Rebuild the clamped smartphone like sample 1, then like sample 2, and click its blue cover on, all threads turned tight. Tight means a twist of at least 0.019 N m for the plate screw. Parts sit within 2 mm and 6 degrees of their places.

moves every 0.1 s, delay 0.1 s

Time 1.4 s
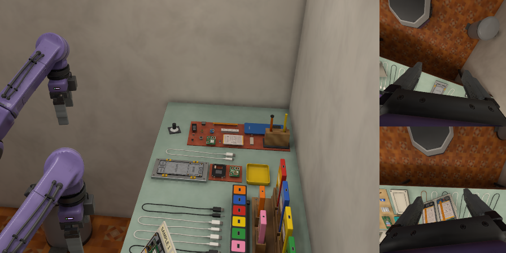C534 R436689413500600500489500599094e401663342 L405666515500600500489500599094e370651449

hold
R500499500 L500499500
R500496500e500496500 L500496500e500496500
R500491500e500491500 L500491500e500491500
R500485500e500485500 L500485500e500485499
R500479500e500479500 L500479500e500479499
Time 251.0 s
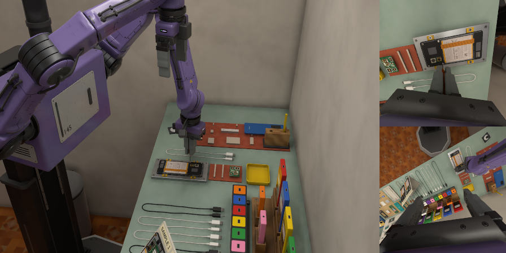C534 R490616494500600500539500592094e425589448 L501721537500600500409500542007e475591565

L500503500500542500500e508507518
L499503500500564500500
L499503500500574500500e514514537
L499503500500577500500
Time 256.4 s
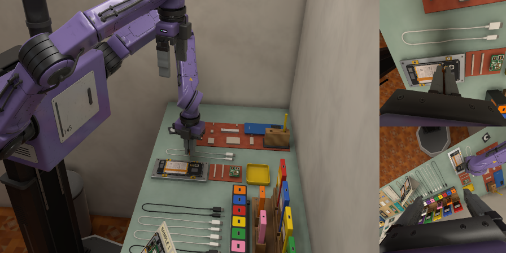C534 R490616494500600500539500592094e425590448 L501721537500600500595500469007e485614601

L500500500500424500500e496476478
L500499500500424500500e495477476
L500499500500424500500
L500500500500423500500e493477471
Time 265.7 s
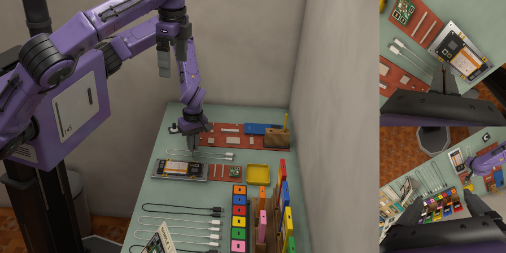C534 R490616493500600500539500592094e425590448 L504719542501600500412501453007e483628614

L523500539500431500500e480511524
L524500538500430500500e481509521
L524500538500430500500e481509520
L523500538500430500500e482511518
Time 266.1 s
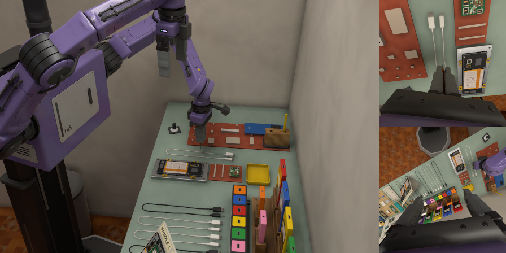C534 R490616494500600500539500592094e425590448 L511719554500600500468500405007e476631622

L523500538500430500500e484512515
L524500538501430500500e485512514
L524500537501430500500
L524500538500430500500
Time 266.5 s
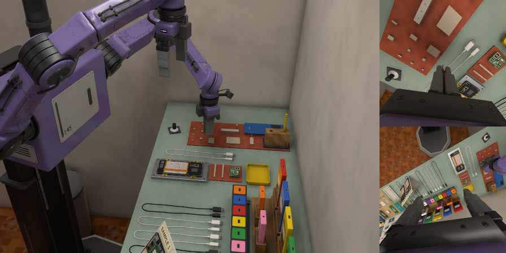C534 R490616494500600500539500592094e425590448 L519719566500600500543500410007e471635628

L524500538500430500500
L523500538500430500500
L524500539500430501500
L523500539500430500500
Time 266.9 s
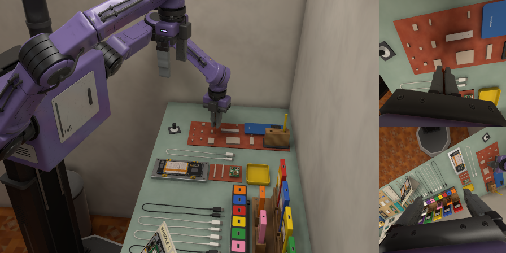C534 R490616494500600500539500592094e425590448 L527719578500600500594500465007e467639631

L524501538500431500500e498505502
L522502535501434500500e500501500
L517506526501445500500
L510510516501460500500
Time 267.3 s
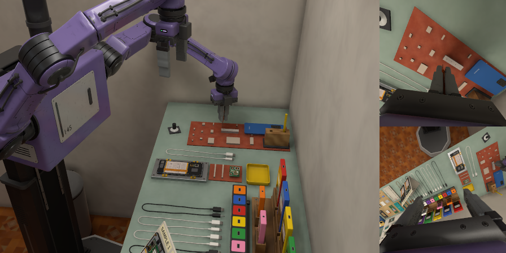C534 R490616494500600500539500592094e425590448 L534719590500600500593500538007e465641632

L505509507500477500500
L502506503500489500500
hold
hold
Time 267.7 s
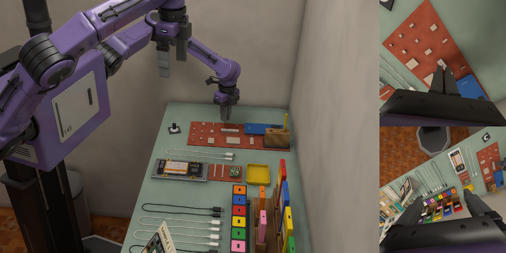C534 R490616494500600500539500592094e425590448 L536722592500600500579500562007e467639631

hold
hold
hold
L500499499
L499498499
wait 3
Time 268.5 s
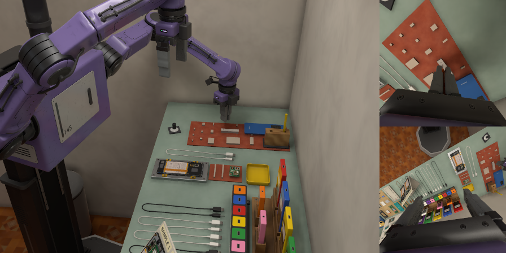C534 R490616494500600500539500592094e425590448 L536721592500600500579500562007e467639631

L500500500
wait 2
L499501498
L497502497
L497503497
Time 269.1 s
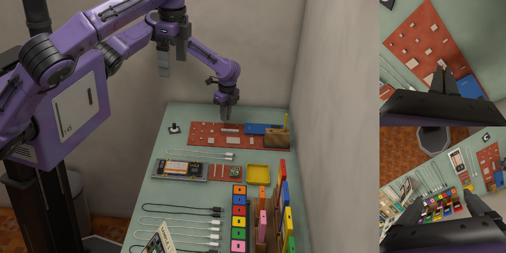C534 R490616494500600500539500592094e425590448 L536722592500600500579500562007e467639631

L497504498
L499504499
L499504500
L500503500
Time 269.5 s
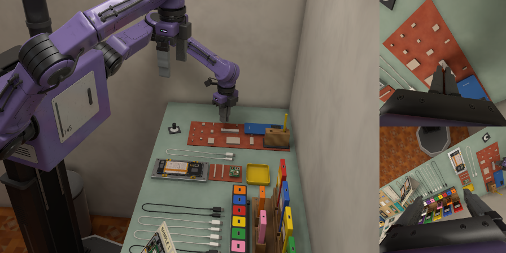C534 R490616494500600500539500592094e425590448 L535723592500600500579500562007e467639631

L500502500
hold
L500500500
L500494499500499500500
L499487496500497500500
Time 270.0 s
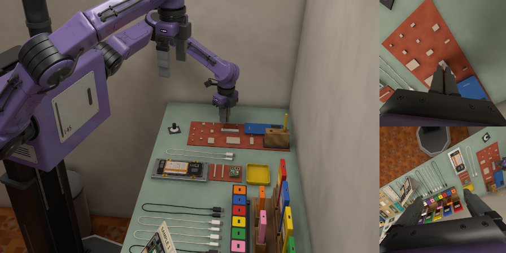C534 R490616494500600500539500592094e425590448 L535723592500600500579500562007e467639631

L494484483500489500500
L487485467500479500500
L481491451500469500500e513475487
L477496441500462500500e520468479
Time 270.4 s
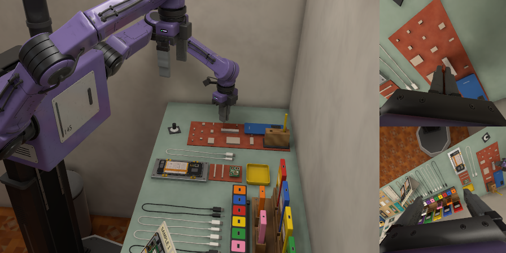C534 R490616494500600500539500592094e425590448 L534720589500600500575500566007e467638631

L475499435499459500500e525464471
L474500433499458500500e528462463
L474500432499458500500e529463457
L474500432499457500500e528465451
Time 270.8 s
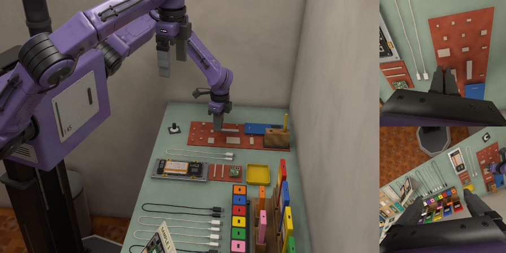C534 R490616494500600500539500592094e425589448 L527718569501600501538499593007e474626623

L474500432499457500500e527467446
L473500432499457500500e524469442
L474499432499458500500
L474500433498458500500
